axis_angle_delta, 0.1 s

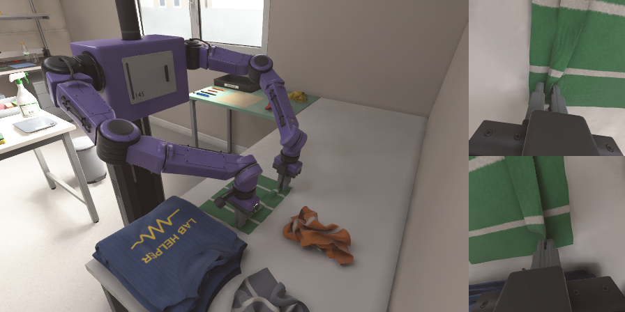R 538 -41 805, -9 1 -100, 99 -7 -9, 2. L 555 216 806, -9 1 -100, -99 6 9, 13. Base. Camera 901 -549 1416, -52 69 -50, 79 61 0

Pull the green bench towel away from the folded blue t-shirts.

right position: 0.3 0.0 0.0; rotation: -0.54 0.16 -0.83 0.1; gripper: 1.7
left position: 0.3 0.0 -0.1; gripper: 1.7
base: 0.0 0.0 0.0
